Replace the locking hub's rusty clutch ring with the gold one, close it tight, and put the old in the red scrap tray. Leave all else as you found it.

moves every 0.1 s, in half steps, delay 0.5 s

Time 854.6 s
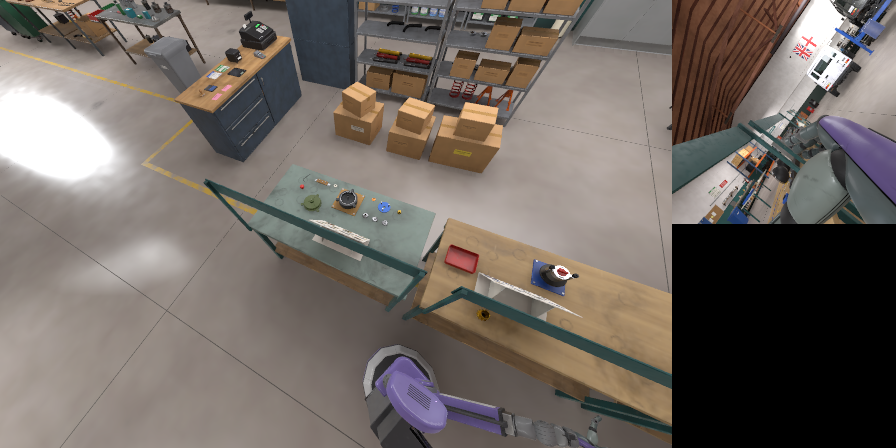C561 R748818174582483555553488416093t515490622i521603619m504605623r487605619l472601598e673848172

Ri502500500m502500500r501450493l503466506
Ri502500500r503435467l507442491
Rr503453460l508446473
Rl506466468
Rr501494485
Rl502498493
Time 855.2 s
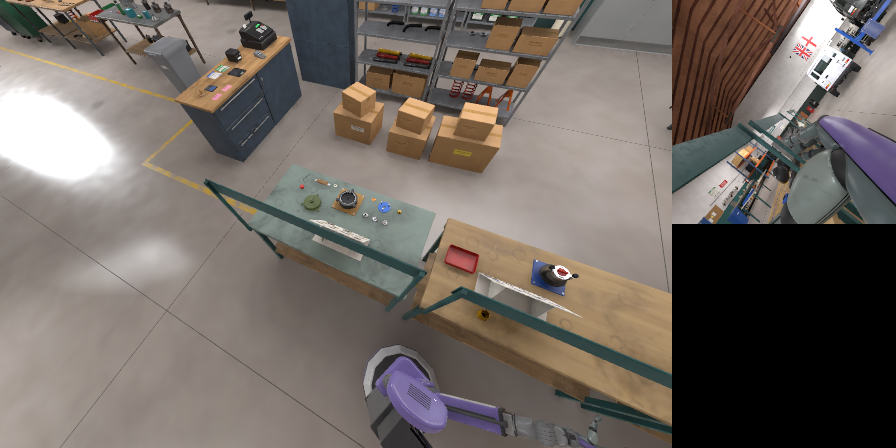C561 R748818173582483555553488416093t515490622i521603619m504605623r487599621l472599600e673848172

Rt500503500i500498501m500498500r501498495l501499496
R500496500498500504500t500506500i500495502m500494500
R500492500496500507500t500509500i500492502m500491500
R499488502494500511500t500510500i500491503m500489500
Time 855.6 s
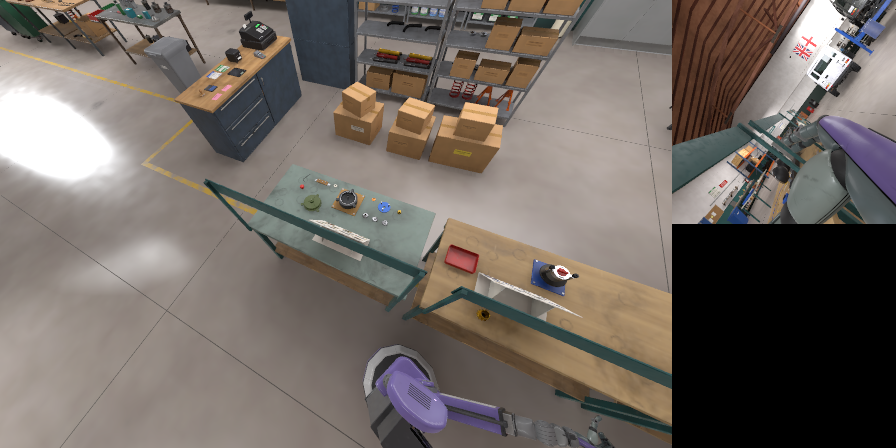C561 R748818174582483555553488416093t515490622i523603619m506605623r490534585l479536581e673848172

R500488509493498512500t500511500i500491502m500489500l501500500
R498498529493498512500t500505500i500492502m500495500
R499512552493498512500t500503500m500495500
R497526576492500514500t500502500
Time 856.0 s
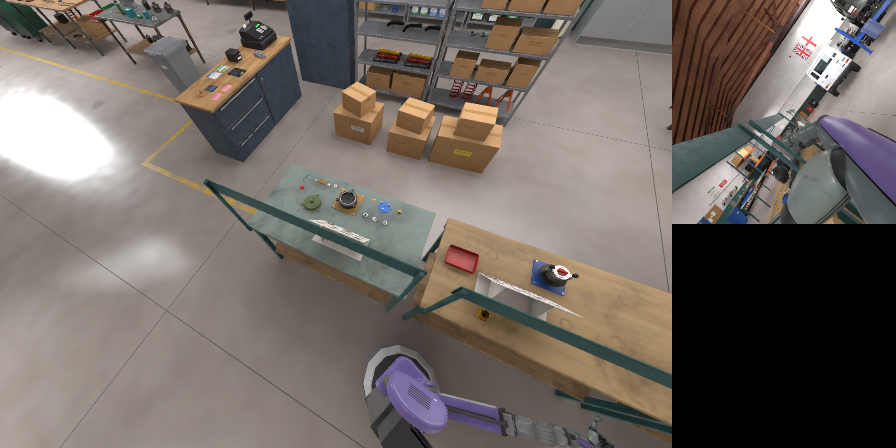C561 R748817174582484555553488416093t515493622i523601620m506603623r491532579l481533571e673847172

R498536592492500514500
R496542600492498514500t500505500i500498500m500497500l501500500
R495544602492498514500t500499500i500503500m501500500
R491544600492498514500t500499500i500502500m501500500
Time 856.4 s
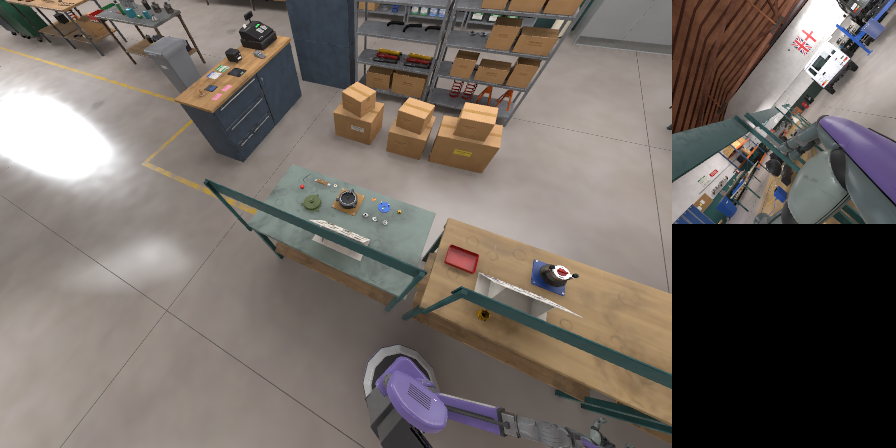C561 R748816176583493556555488417070t515505622i523590623m506590623r492532578l482532571e672842173

R489544599492498514500t500499500i500501500m500501500
R486544597491498516500
R482542595491498516500
R480542591492496514500
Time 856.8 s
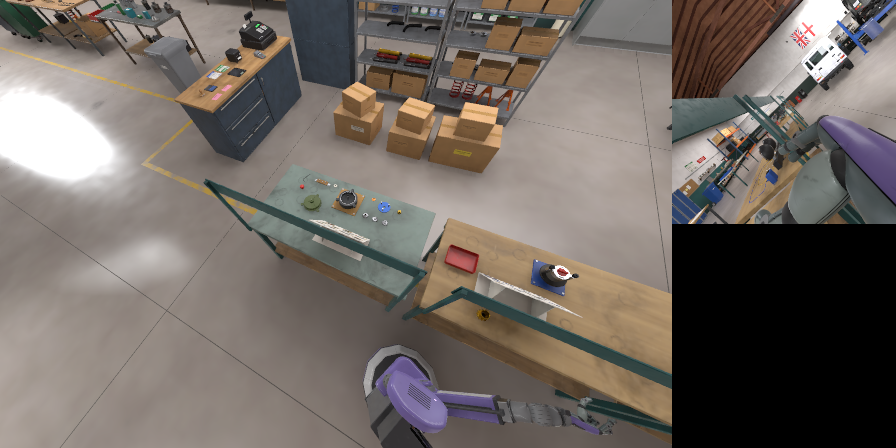C561 R747824194583504556556489418065t515507622i523587623m506587623r492532578l482532571e671844187

R476544590494496515500
R471544587494498515500
R467542587492498514500
R461542584491498516500
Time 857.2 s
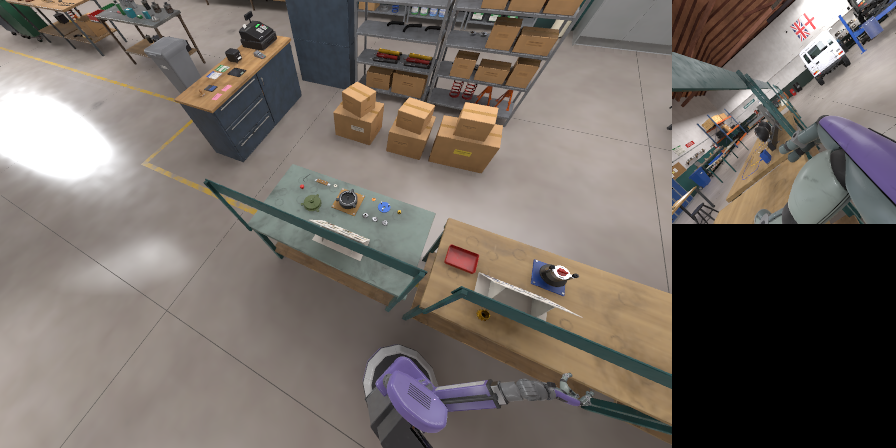C561 R745833213582514556557490418066t515507622i523589623m506587623r492532578l482532570e669847203

R458544582491498516500
R453542577492498514500
R447544576492498514500
R444544574494496515500
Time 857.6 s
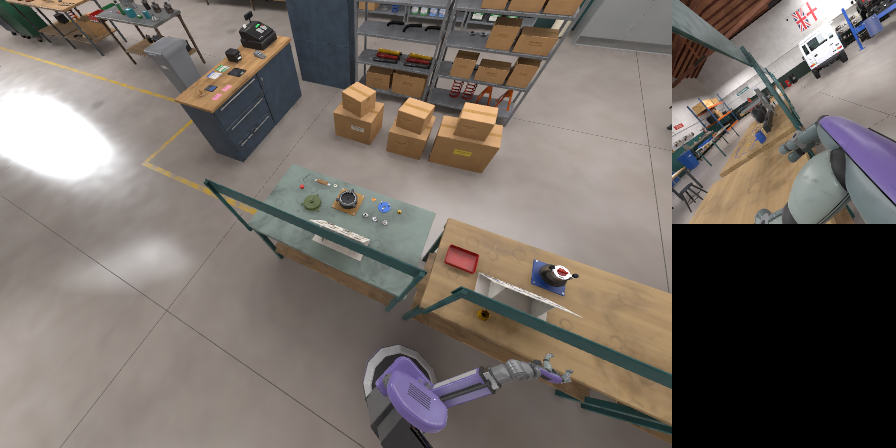C561 R740843234579526555559492420065t515507622i523588623m506587623r492532578l482532570e665850218

R441544570493496517500
R438544569491498516500
R433544568492498514500
R430544566494498515500
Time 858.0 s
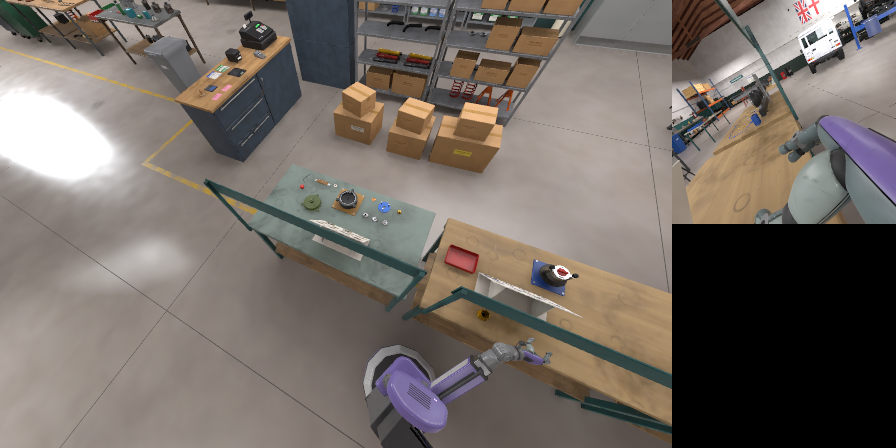C561 R731853251576537554560494420065t515507622i523588623m506587623r492532578l482532570e659853232

R426542565493498517500
R424542564491498516500
R424544561491498516500
R426542557493496517500
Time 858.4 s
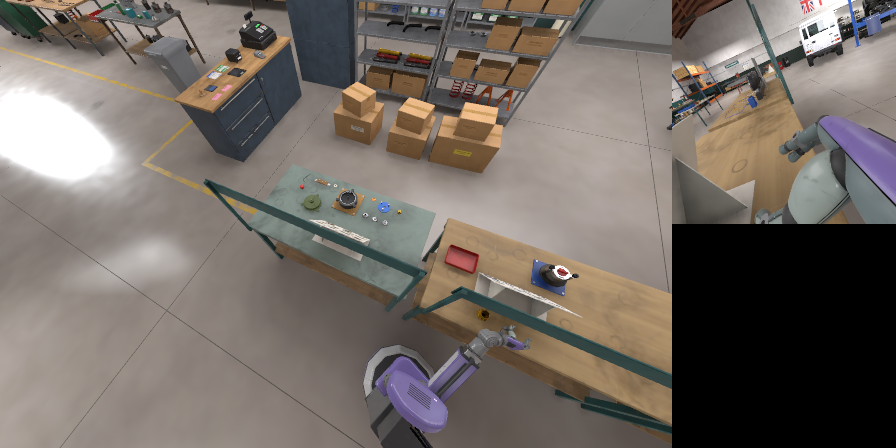C561 R718863267571548552561495421065t515507622i523588623m506587623r492532578l482532570e650856245

R435536549494498515500
R453526536496498511500
R473514520498498508500
R489506508499498506500
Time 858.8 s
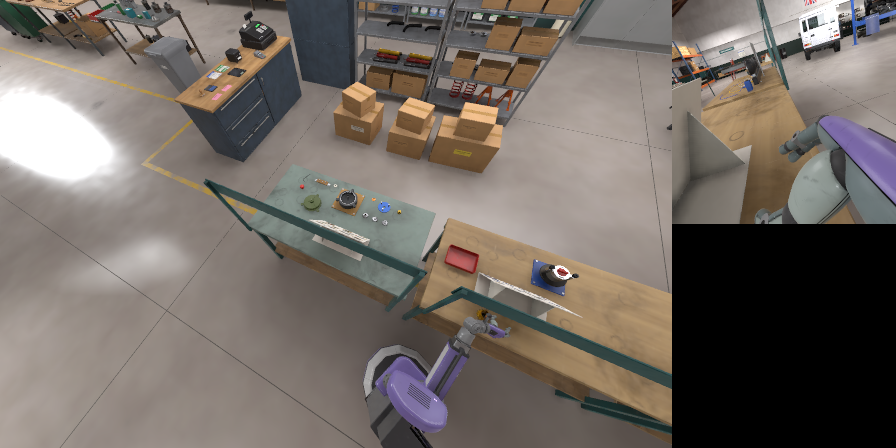C561 R702873280565557549562497421065t515507622i523588623m506587623r492532578l482532570e639859257

hold
hold
R501498498500500500500
hold
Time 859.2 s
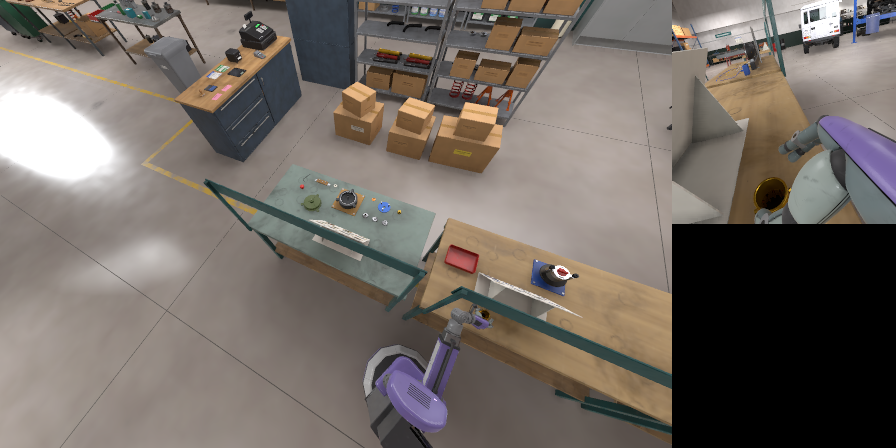C561 R688880291560565547563499422065t515507622i523588623m506587623r492532578l482532570e630862266

R502500496
R504502493
R505502491500502500500
R508504486
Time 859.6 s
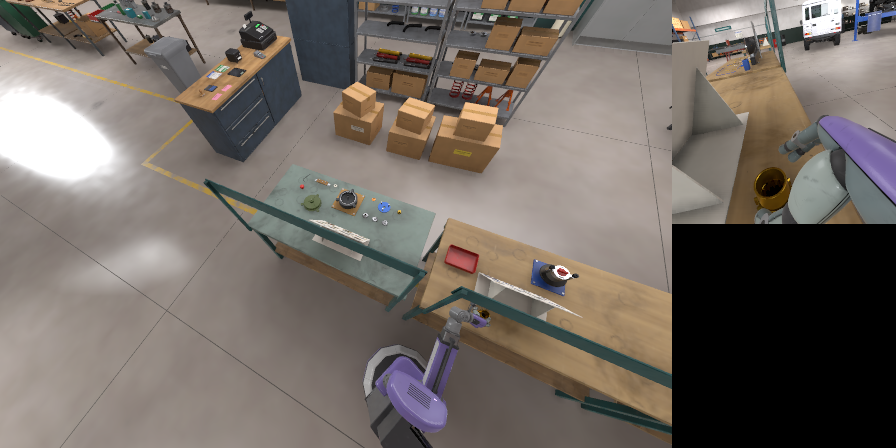C561 R686881292558567547563500422065t515507622i523588623m506587623r492532578l482532570e629861267

R509508480500504500500
R510508478500504500500
R509508480500504500500
R509506484
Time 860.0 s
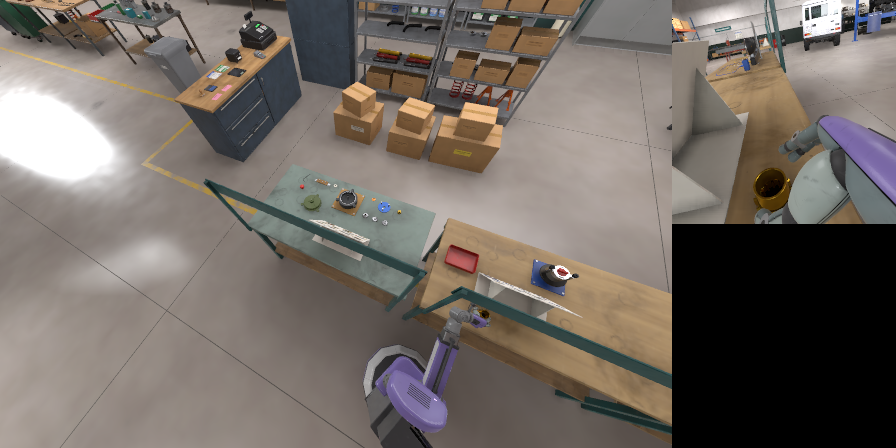C561 R686882292558567547563500422065t515507622i523588623m506587623r492532578l482532570e629862267

R506502489500502500500
hold
hold
hold
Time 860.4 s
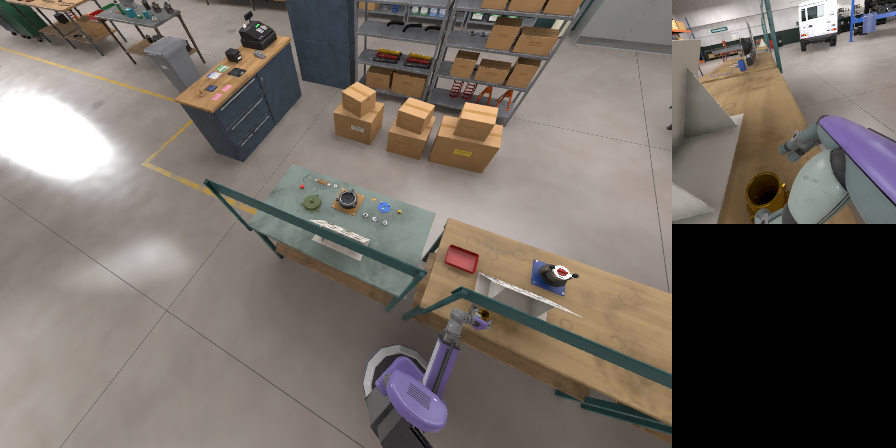C561 R688883288559567546561500421065t515507622i523588623m506587623r492532578l482532570e630863265

hold
hold
R500498496
hold
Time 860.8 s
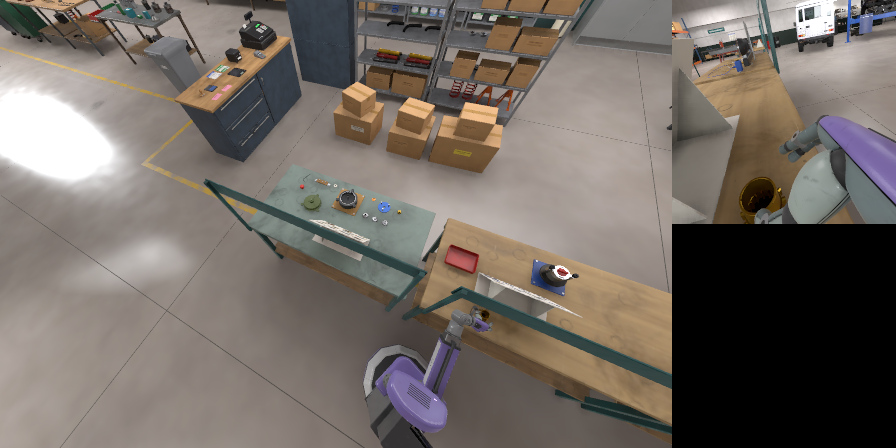C561 R689884286560567545560500420065t515507622i523588623m506587623r492532578l482532570e631864264

R502498496
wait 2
R504504502
R507512504
R515524510
R521534516
R523538520
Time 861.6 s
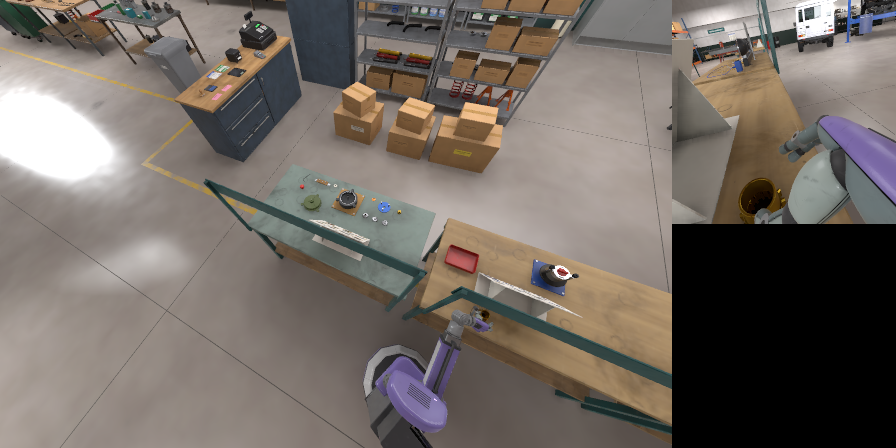C561 R689884286560567545560500420065t515507622i523588623m506587623r492532578l482532570e631864264

R522536519t500502500i500501500m500498500
R516528513t500506500i500498500m500495500
R511518506t500509500i500494500m500492500
R506508501t500511500i500491500m500490500
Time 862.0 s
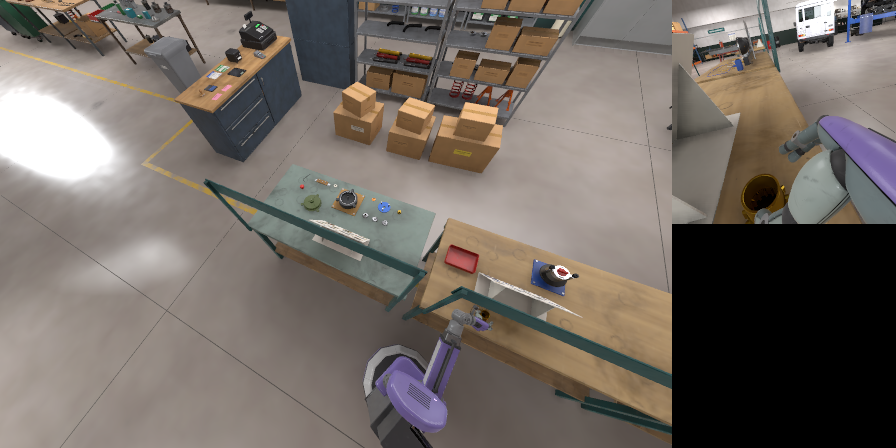C561 R691888288560567545560500420065t515507622i523588623m506587623r492532578l482532570e633866265

Ri500490500m500489500
Ri500490500m500495500
Rt500498499i500499500m500497499
Rt501511497i500497499m500492497r500499497l501500498
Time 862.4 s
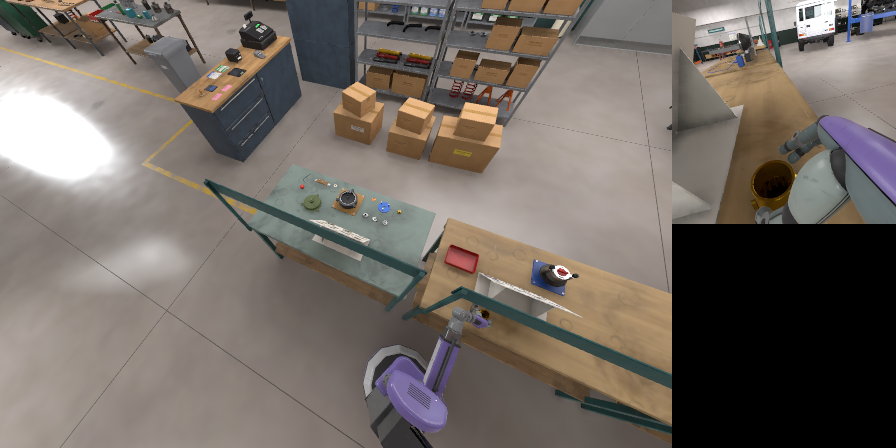C561 R695895292560567545560500420060t515511622i523587623m506584623r492532578l482532570e636872269

Rt502523494i499491499m500487496r500499496l501499496
Rt502527493i499488499m500485496r500499496l502499496
Rt502527492i498485498m500482495r500499496l502499496
Rt502529491i498487498m500479494r500499496l502499496
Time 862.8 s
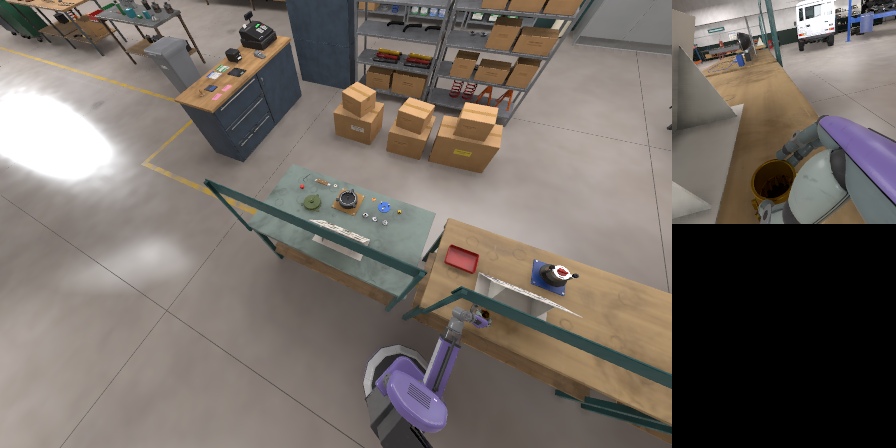C561 R696895292560567545560500420047t515516623i524578623m506578624r492532578l482532570e637873269

Rt502529491i499491499m500477494r500499496l501499496
Rr500499496l501499496
Rr500499496l501500497
Rt501516496i499496499m499488497r500500499l500500499
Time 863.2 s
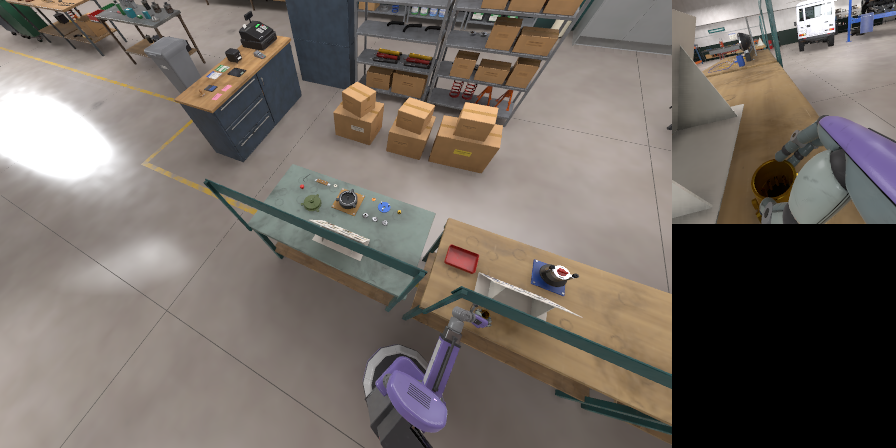C561 R696895292560567545560500420044t515518622i524575623m506577623r492531575l483531567e637873269

Rt500500499i499500500m500500499r500501502l500500502
Rt500499500i500501500m500501500
Ri500502500
Rm500501500
Rt501500500i500503500
Rt500496500i500508500m500505499l500501501
Rt500493500i499515500m500507499r499500503l499501504
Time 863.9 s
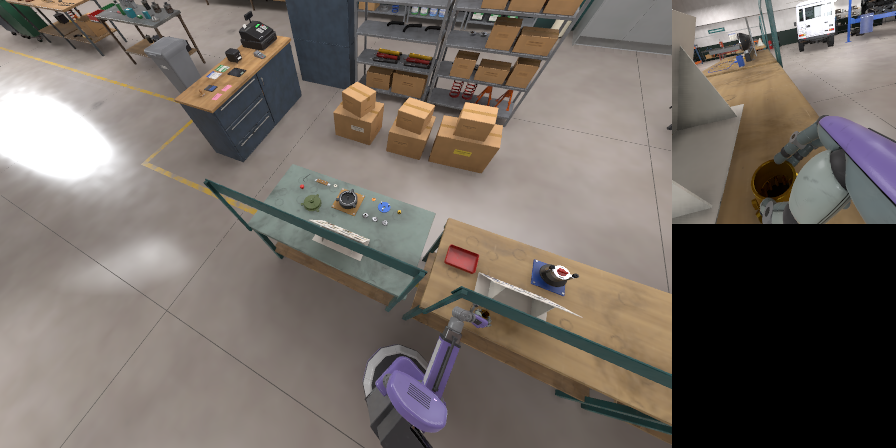C561 R696895292560567544560499420043t515517622i524571623m506578624r492529570l483530561e637873269

Rt500494500i499517500m500505500r499501503l499501505
Rt500498500i499513499m500501500r499501503l499501505
Ri500501500r500501503l500502504
Ri500496500l500501502
R501500498m500499500l500501502
R504506500r500500501l500501502
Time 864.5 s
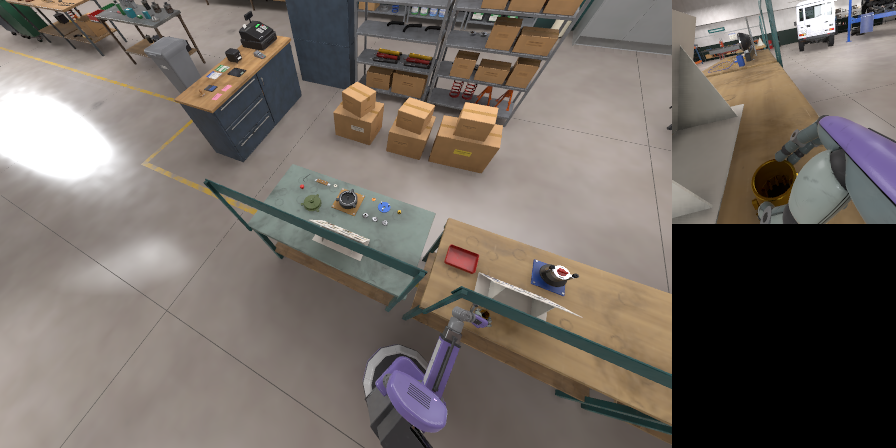C561 R696895292560567545560500420054t515512622i524578623m506584623r492530573l483530564e637873269

R509510500
R509512500
R507508499
hold
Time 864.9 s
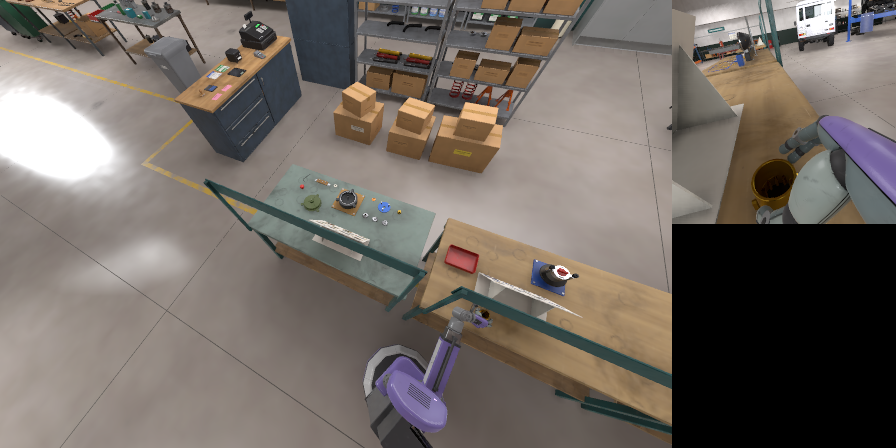C561 R696896292560567545560500420061t515510622i523587623m506585623r491531577l482532569e637873269

hold
hold
Rt500503500i500493500m500496500
Rt500504500i500492500m500495500
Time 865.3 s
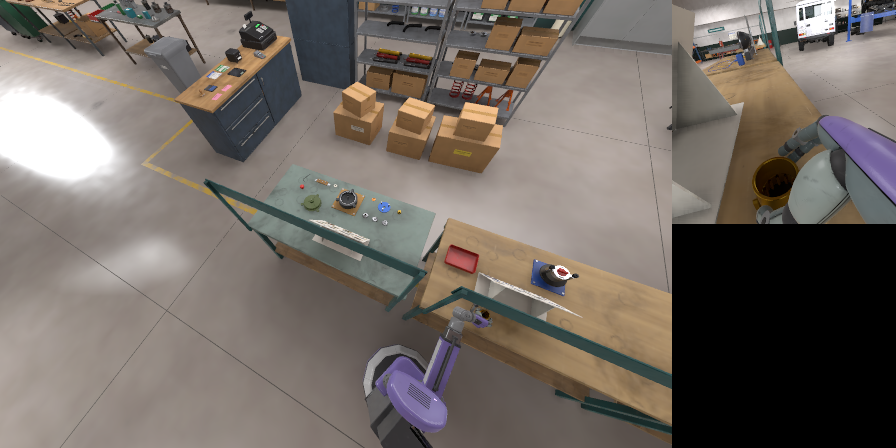C561 R697898292560567545560500420059t515511622i523585623m506585623r491531578l482533570e638874269

Rt500504500i500493500m500495500
Rt500499500i500495500m500495500
Rt500498500i500501500m500495500
Ri500501500m500495500
Rt500507499i500497500m500497499r500500499
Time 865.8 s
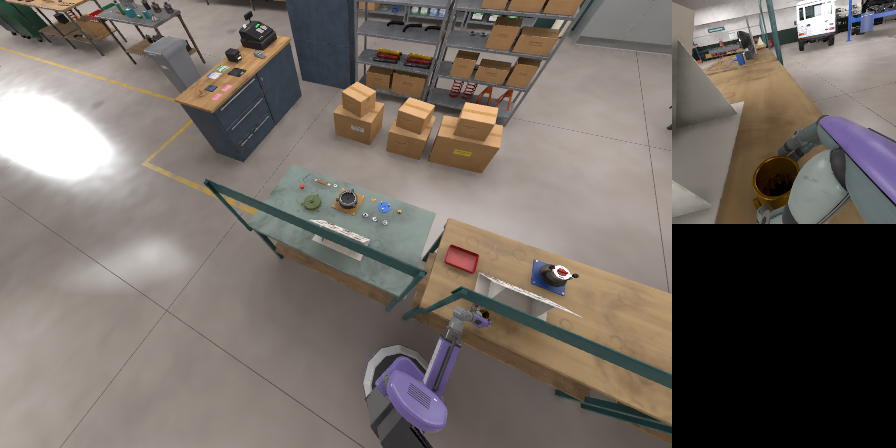C561 R697898292560567545560500420055t515512622i523581623m506583623r491531578l482533570e638875269

Rt501519497i499490500m500492498r500499496l501499497
Rt502530493i499485498m500486495
Rt502530492i499485498m499484495r500499496l502499496
Rt502531491i499483497m499482495r500499496l502500496
Rr500499496l502500496
Rr500499496l501499496
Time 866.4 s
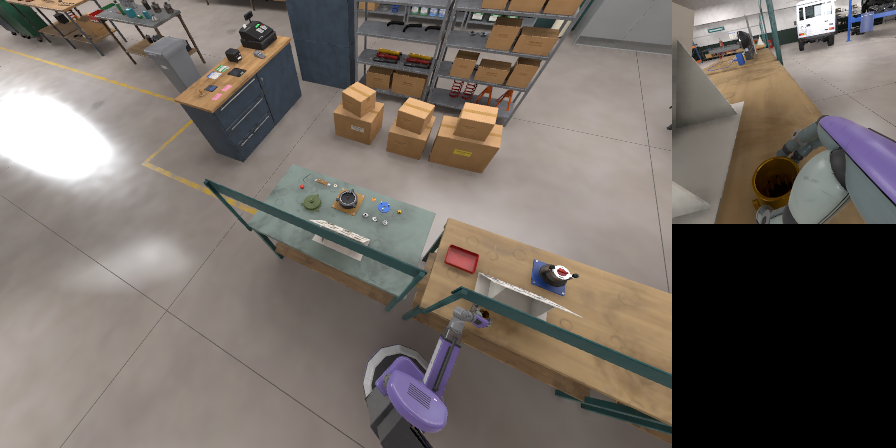C561 R698898292560567545560500420051t515511622i523578623m506577623r491531578l482533570e638875269

Rr500499496l500499496
hold
R501498498i498483497r500499496l500500497
R501494498r500499496l501500497
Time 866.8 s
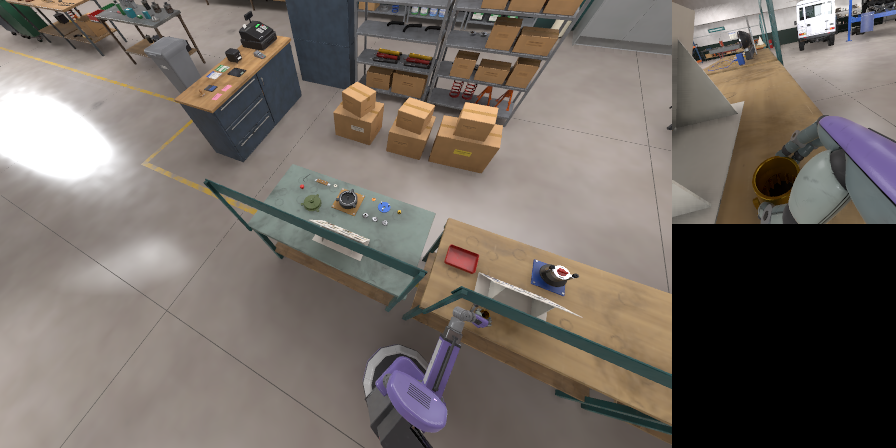C561 R697898293560567545560500420047t515514622i524576623m506576623r492530574l483531565e638875269

R501484498
R500474500500498500500t503531491r500500496
R495468504500492500500
R489466512500480500500
R480464521500470500500
R471466532502464501500
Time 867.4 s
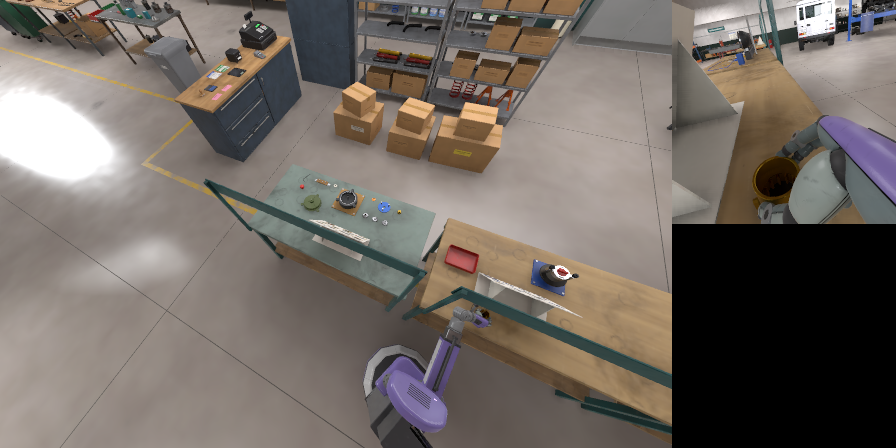C561 R697898293559567545560500420047t515514622i524576623m506576623r492529568l483531559e638875269

R466466541503462499500
R464468544501462498500
R464468544501460498500
R464468544502460501500
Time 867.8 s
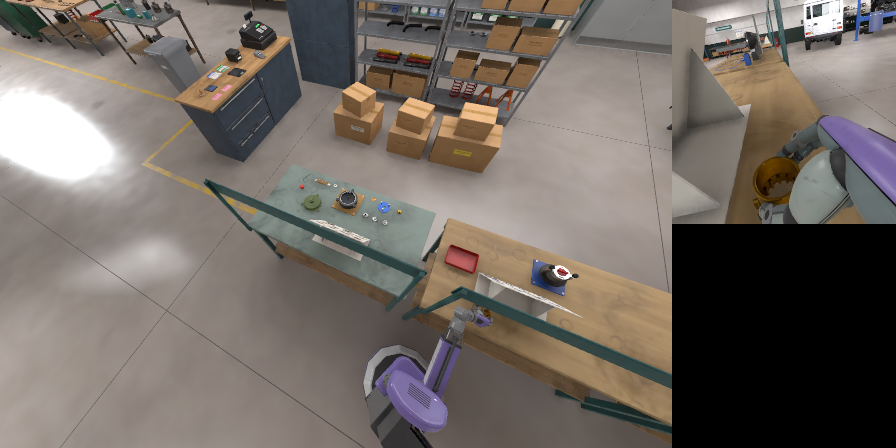C561 R696892294556567548565500424047t514514622i523576623m506576623r492528565l484531557e638870268

R465468543502460501500
R464468544500460500500
R467468544501460498500
R468470542502460501500
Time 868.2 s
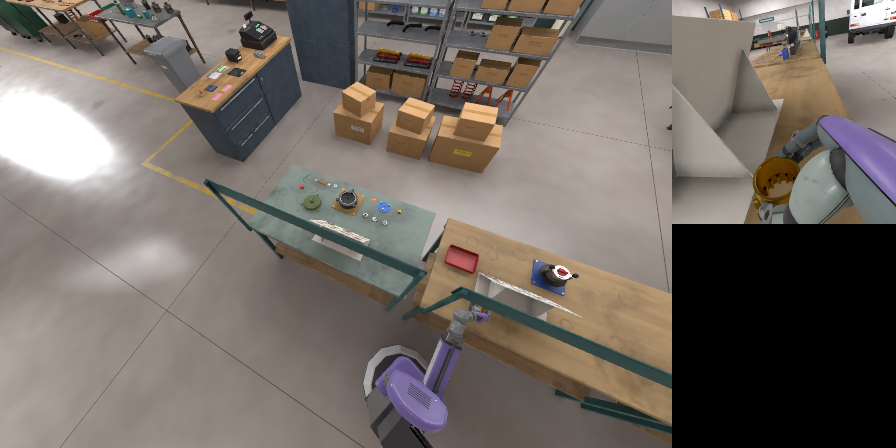C561 R689886303542567561583500444047t514514622i523576623m506576623r492528565l484531557e634865265

R476474532502466501500
R484480521502474501500
R493488510503484499500
R496494503
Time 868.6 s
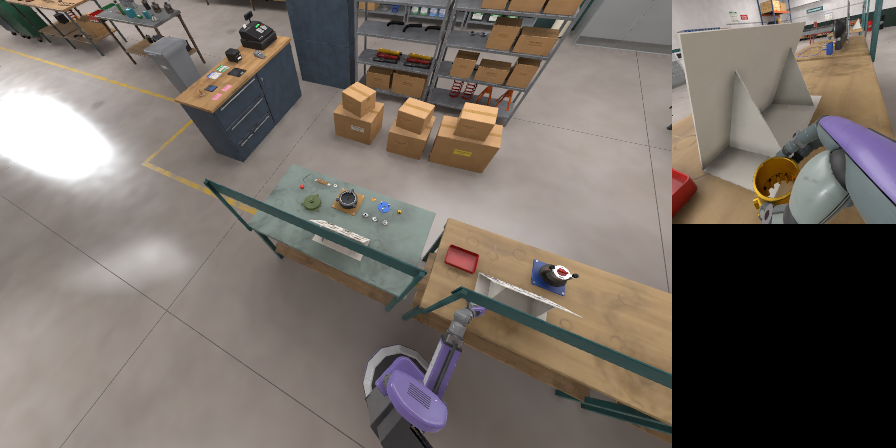C561 R682881312525567570594500466047t514514622i523576623m506576623r492528565l484531557e633860264

hold
hold
hold
Rt505531491m500483495r500501498 B498499500
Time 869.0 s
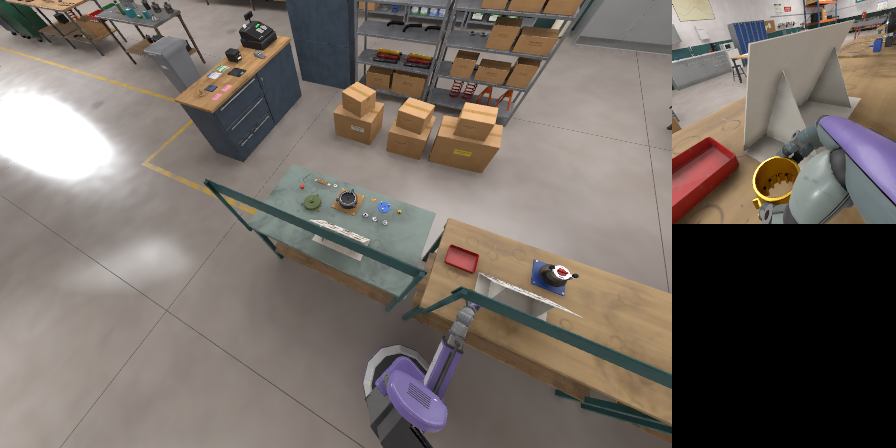C561 R675876321507567574600500491047t514514622i523576623m506576623r492528565l484531557e634856263

B492497500
R500494496 B484494500
B476490500
B467487500
B460484500
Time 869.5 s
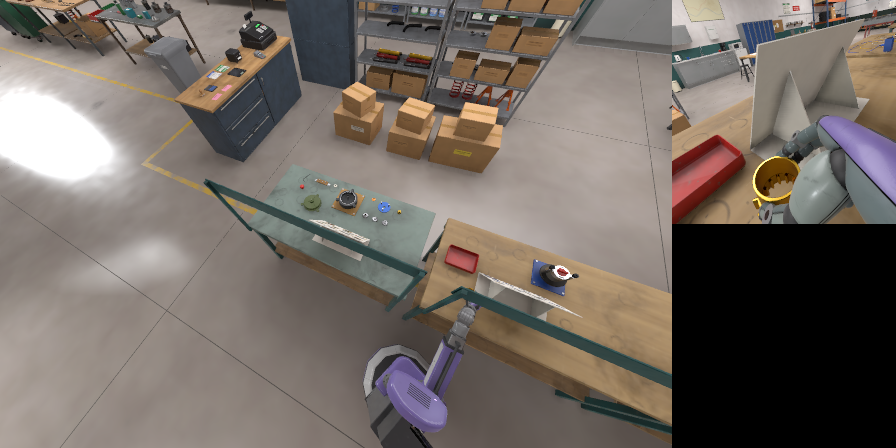C561 R674875322503567574600500496047t514514622i523576623m506576623r492528565l484531557e635856263

B453482500
B448479501
B443477501
B439475500
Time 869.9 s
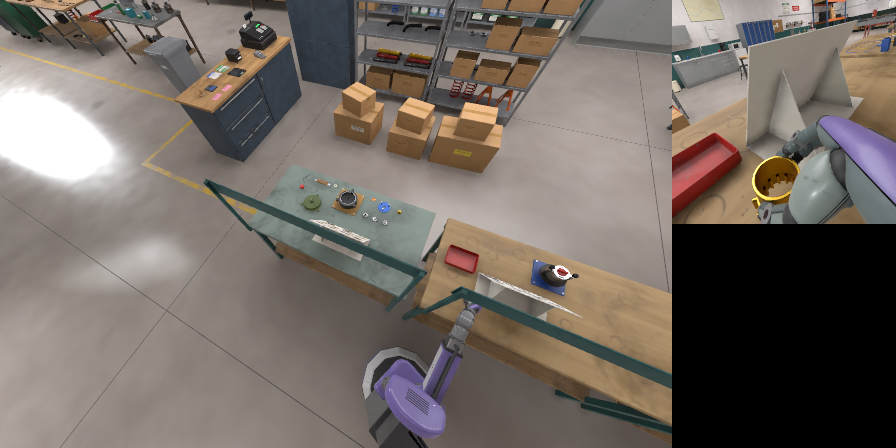C561 R672875317503567575600500496047t516514622i523576623m506576623r493529565l484531557e632856257

B437475500
B435475500
B434474500
B435474501
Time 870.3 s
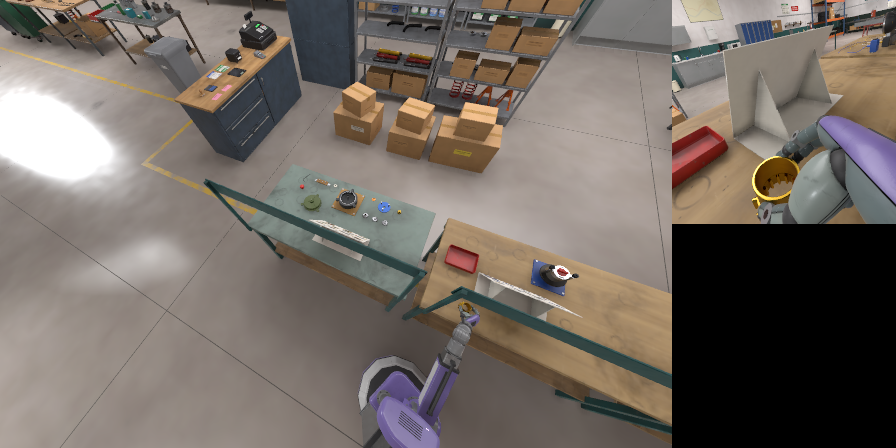C561 R662875297503567575600500496047t516514622i523576623m506576623r493529565l484531557e622856238

B437475501
B440476500
Rt502531490 B444478500
B450480500
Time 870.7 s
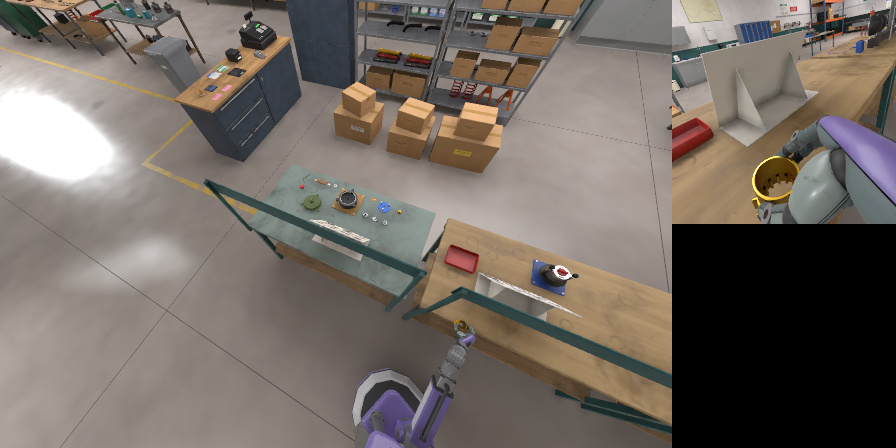C561 R650875275503567575600500496047t516514622i523576623m506576623r493529565l484531557e609856213

B456482500
B463485500
B469488500
B478491500
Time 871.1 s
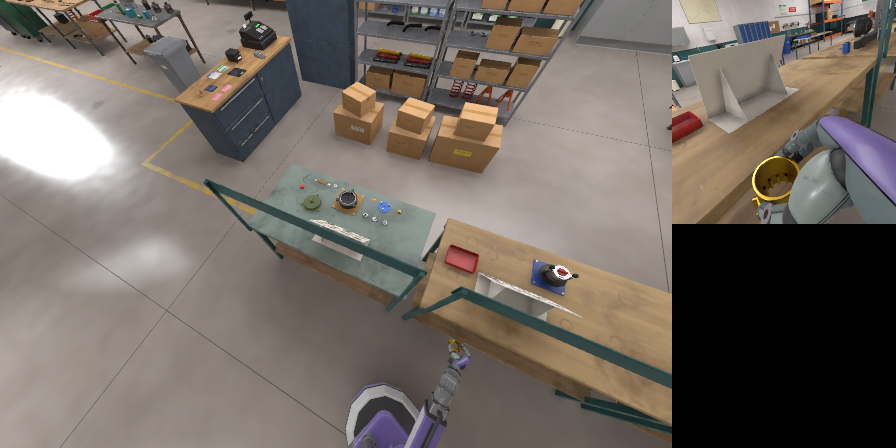C561 R635875245503567575600499496047t516514622i523576623m506576623r493529565l484531557e596856186

B487495501
hold
B500502504
B503506510
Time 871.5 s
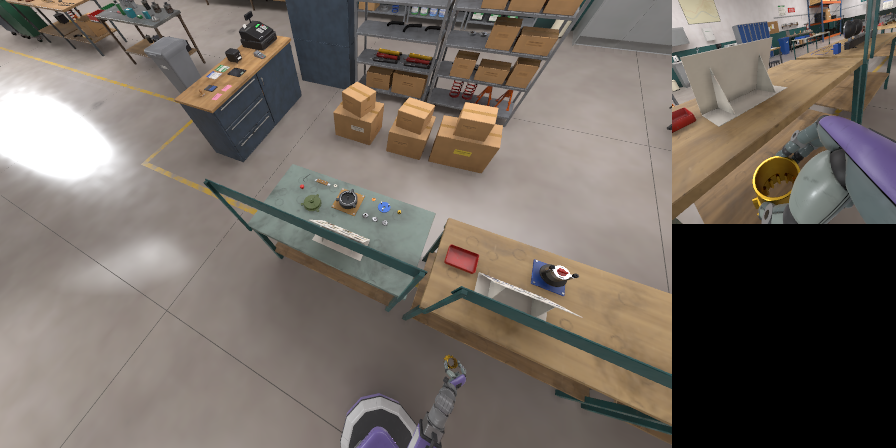C561 R626875226503567575600500496047t515515622i523576623m506576623r493529565l484531557e587856168

B505511516
B507516523
B508520530
B510524536
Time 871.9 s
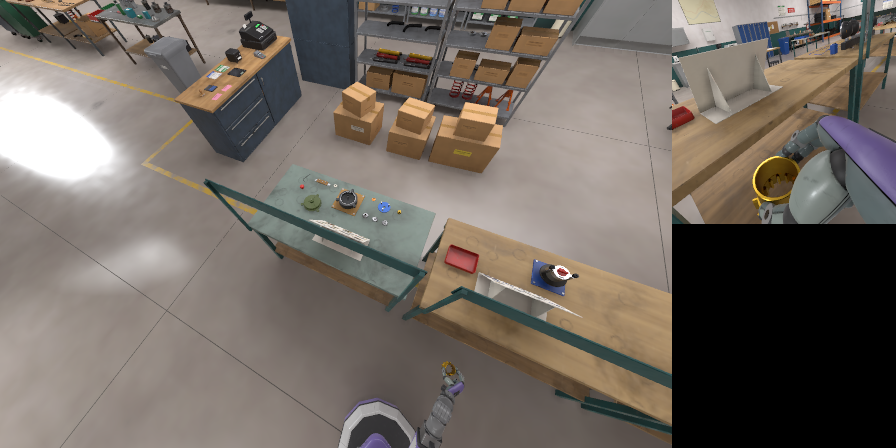C561 R622875220503566575600499496047t515515622i523576623m506576623r493529565l484531557e583856162

B511528542
B513532549
B513535554
B515539559
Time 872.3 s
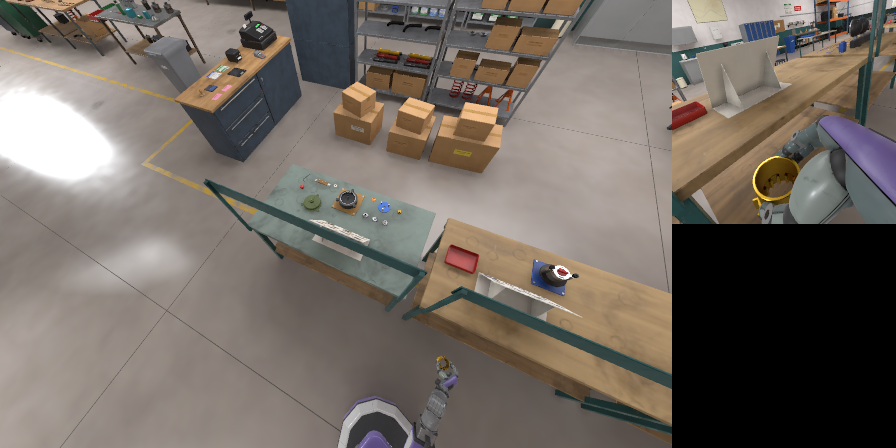C561 R616875227500567575600500500047t514515622i523576623m506577623r493529565l484531557e577856168

B516542564
B517545568
B517548572
Rt504531491i498482497 B518551576
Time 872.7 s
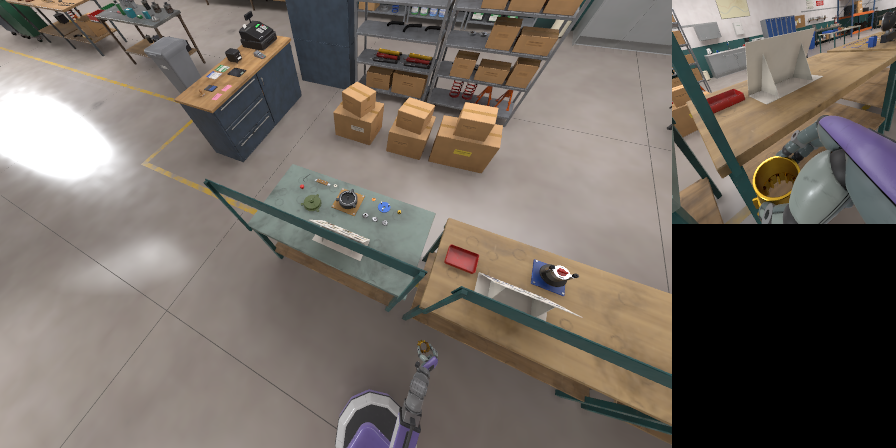C561 R589875249490567574599500514047t514515622i523576623m506577623r493529565l484531557e560856185

B519553578
B519554581
B519555583
B520556585
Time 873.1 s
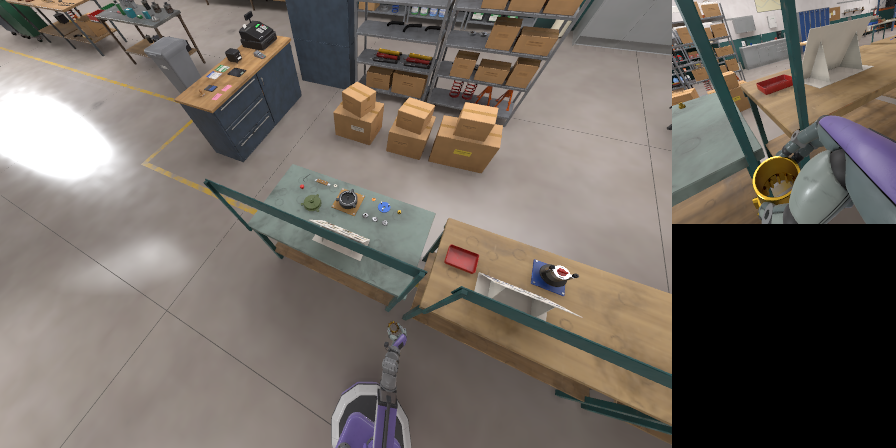C561 R547875275476567571595500532047t514515622i523576623m506577623r493529565l484531557e531856206

B520556585
B520558586
B520557585
B520556584
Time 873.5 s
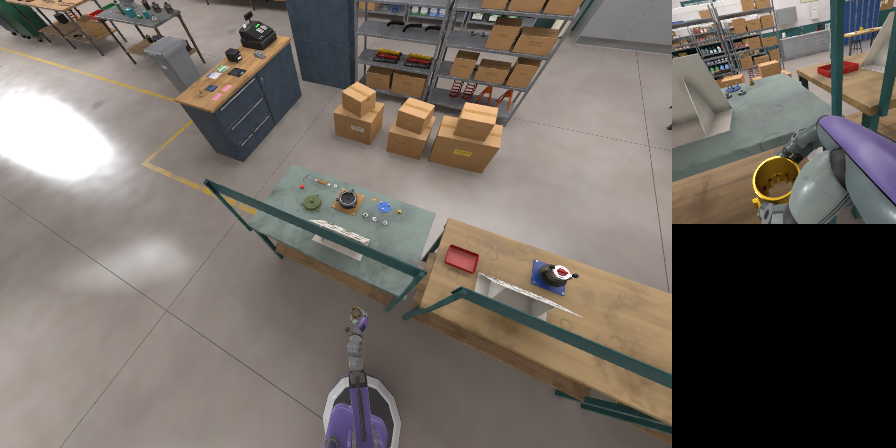C561 R489875294461567563585500553047t515514622i523576623m506576623r493529565l484531557e489856223

B519555583
B519555582
B518552578
B518550575
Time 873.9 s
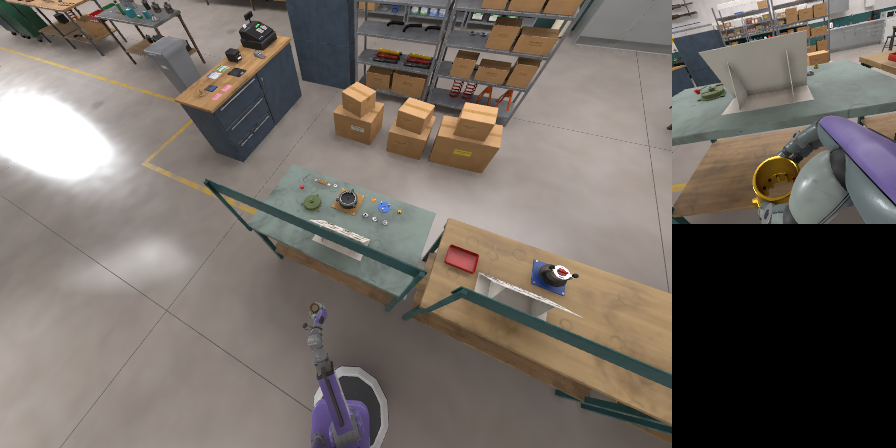C561 R423875299446567551568500573047t515514622i523576623m506576623r493529565l484531557e441856231

B518548573
B517545568
B516543565
B514540559
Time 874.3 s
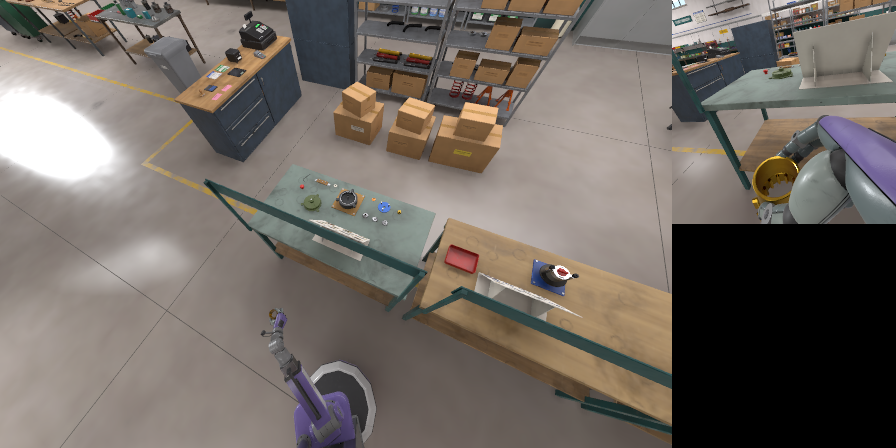C561 R366875290436567538551500586047t515514622i523576623m506576623r493529565l484531557e393856226

B513536554
B512532548
Rm500484496 B511528543
B510524537
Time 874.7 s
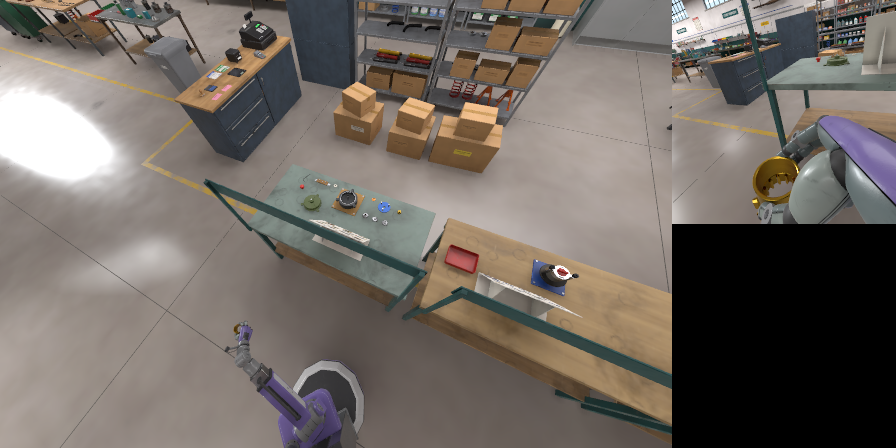C561 R312875268429567523530500595047t515514622i523576623m506576623r493529565l484531557e354856212

B508520531
B506515524
B505511517
B503507510
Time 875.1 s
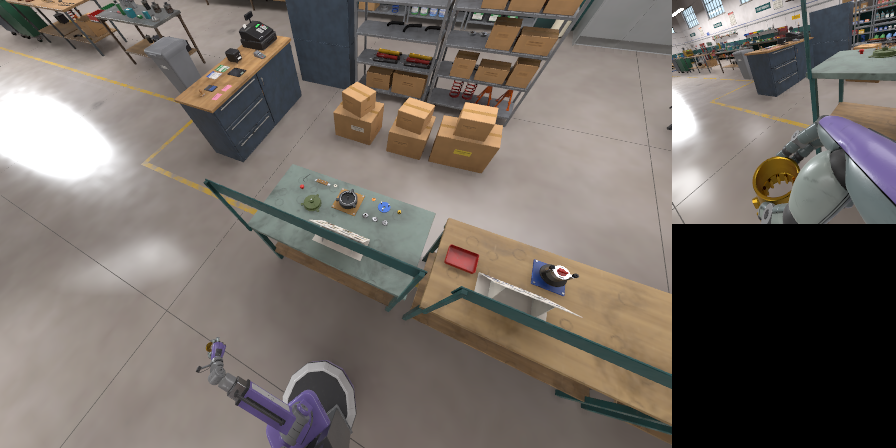C561 R274875243426567510513499599047t515514622i523576623m506576623r493529565l484531557e326856196

hold
hold
hold
hold
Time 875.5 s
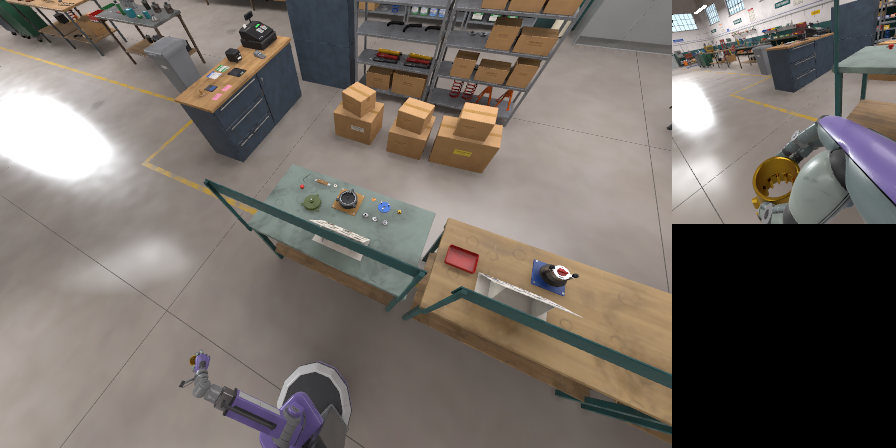C561 R253875223425567502502500600047t515514622i523576623m506576623r493529565l484531557e312856185

hold
R503494499
R504490500e501492498
R504482502e500484500
